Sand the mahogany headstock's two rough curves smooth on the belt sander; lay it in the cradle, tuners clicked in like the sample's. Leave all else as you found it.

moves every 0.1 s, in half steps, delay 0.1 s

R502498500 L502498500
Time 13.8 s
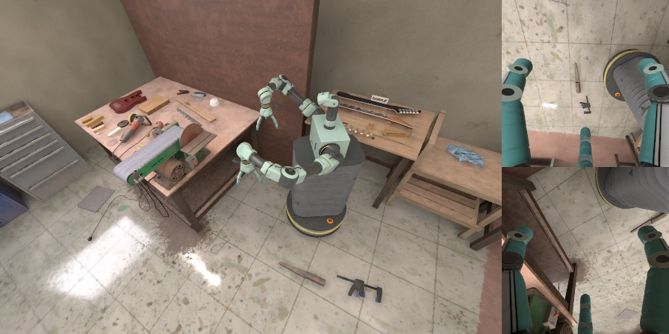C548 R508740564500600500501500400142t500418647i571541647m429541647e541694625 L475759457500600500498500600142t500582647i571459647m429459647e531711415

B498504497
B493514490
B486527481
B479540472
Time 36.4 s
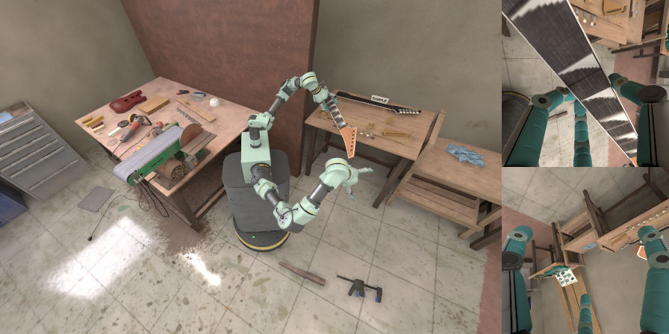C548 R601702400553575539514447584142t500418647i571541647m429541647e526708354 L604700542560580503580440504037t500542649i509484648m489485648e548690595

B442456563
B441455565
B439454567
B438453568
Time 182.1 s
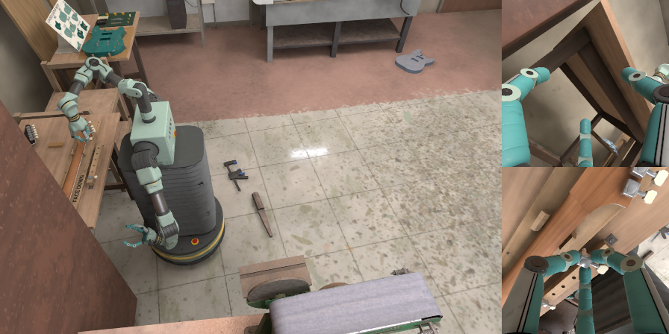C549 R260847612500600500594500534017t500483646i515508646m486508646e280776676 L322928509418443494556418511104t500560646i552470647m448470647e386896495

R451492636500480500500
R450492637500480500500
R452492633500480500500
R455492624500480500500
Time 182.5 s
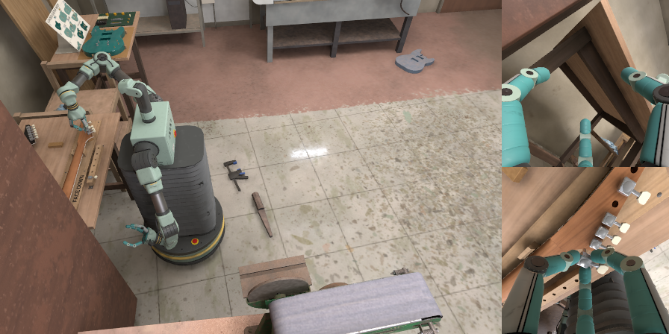C549 R251846633500600499590500545017t500483646i515508646m486508646e287778692 L322928509418443494556418511104t500560646i552470647m448470647e386896495

R464500601503484501500
R476516569
R490524538503494501500
R497518517
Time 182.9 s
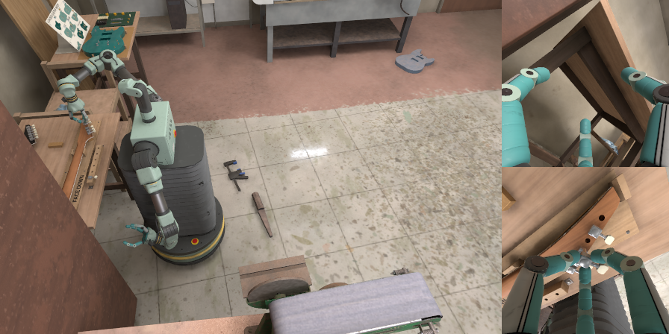C549 R246847649500600500586500552017t500483646i515508646m486508646e292780701 L322928509418443494556418511104t500560646i552470647m448470647e386896494

hold
hold
hold
R502506499i483492491m516493492
R502514499498502501500
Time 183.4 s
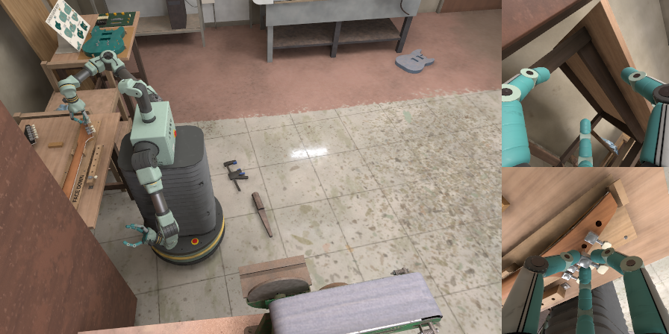C549 R245849650500600500585500553017t500483646i515508646m486508646e293782702 L322928509418443494556418511104t500560646i552470647m448470647e386896494

R502520499
R502522499
R503520501
R503520501
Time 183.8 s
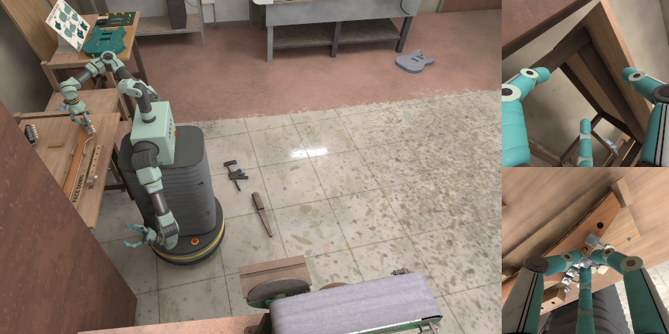C549 R245852650500600500585500552017t500484646i515509646m486508646e292783702 L322928509418443494556418511104t500560646i552470647m448470647e386896495

hold
hold
hold
hold
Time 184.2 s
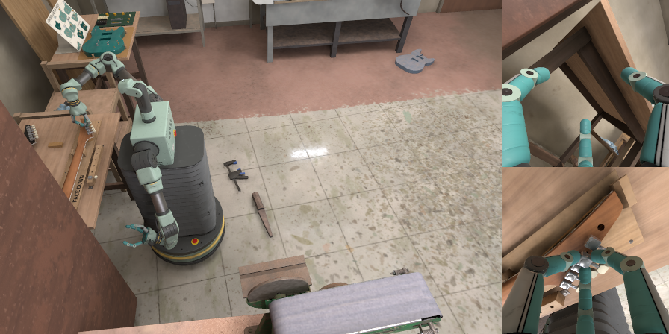C549 R245854650500600500586500552017t500484646i515509646m486508646e292785703 L322928509418443494556418511104t500560646i552470647m448470647e386896495

Rt500508496i487494493m513494494
Rt500503499i495498498m504498498
Rt500499500i501500500m499500500
Rt500498500i502501500m498501500
R502498499t500497500i503501500m498501500
